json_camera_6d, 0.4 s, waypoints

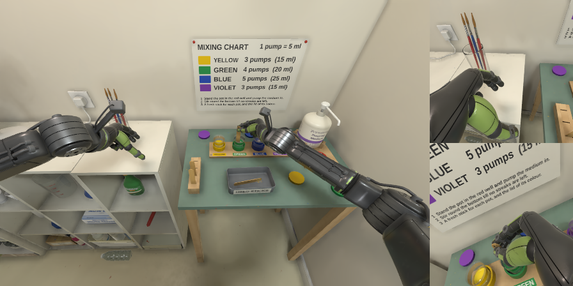R 108 -59 728, -74 9 66, 50 -57 65, 0, tips 15 41 124, 24 52 126, 6 54 125, -10 43 56, -22 42 51. L -245 11 549, 40 49 78, 51 59 -63, 80, tips 15 1 124, 24 -94 125, 6 -94 125, -10 -40 66, -21 -39 60. Base. Head 0 43. Camera 577, 0 -73 -68
{"right": {"position": [0.108, -0.059, 0.728], "rotation": [-0.439, -0.816, -0.377, 0.505, -0.571, 0.648], "gripper": 0.000, "thumb": [0.015, 0.041, 0.124], "index": [0.024, 0.052, 0.126], "middle": [0.006, 0.054, 0.125], "ring": [-0.010, 0.043, 0.056], "little": [-0.022, 0.042, 0.051]}, "left": {"position": [-0.245, 0.011, 0.549], "rotation": [0.763, -0.646, 0.011, 0.507, 0.588, -0.630], "gripper": 0.080, "thumb": [0.015, 0.001, 0.124], "index": [0.024, -0.094, 0.125], "middle": [0.006, -0.094, 0.125], "ring": [-0.010, -0.040, 0.066], "little": [-0.021, -0.039, 0.060]}, "base": [0.000, 0.000, 0.000], "head": [0.001, 0.750]}

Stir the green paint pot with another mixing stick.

{"right": {"position": [0.124, -0.065, 0.735], "rotation": [-0.437, -0.816, -0.378, 0.502, -0.570, 0.650], "gripper": 0.000, "thumb": [0.017, 0.053, 0.120], "index": [0.022, 0.045, 0.123], "middle": [0.006, 0.047, 0.121], "ring": [-0.010, 0.043, 0.055], "little": [-0.021, 0.040, 0.052]}, "left": {"position": [-0.244, 0.011, 0.548], "rotation": [0.760, -0.650, 0.014, 0.513, 0.586, -0.627], "gripper": 0.080, "thumb": [0.015, 0.001, 0.124], "index": [0.024, -0.094, 0.125], "middle": [0.006, -0.094, 0.125], "ring": [-0.010, -0.040, 0.066], "little": [-0.021, -0.039, 0.058]}, "base": [0.000, 0.000, 0.000], "head": [0.001, 0.750]}
